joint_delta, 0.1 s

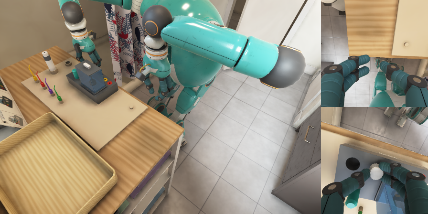R joints 118 62 -76 111 104 -88 -47, 454 -107 926, -2 2 -100, -55 84 3, 14, tips 0 -15 144, 12 16 146, -12 17 146. L joints 127 95 -74 127 -62 97 -15, 374 263 1015, -1 0 -100, 22 -98 0, 17, tips 0 18 146, 12 -16 147, -12 -16 146. Torso joints 387. Base. Camera 646 604 1451, -43 -49 -76, -78 62 4

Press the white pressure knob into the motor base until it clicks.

R495499498501495504500486t500536476i500467482m500466482 L500499500499500500500501t500500500i500500500m500499500 B500500500
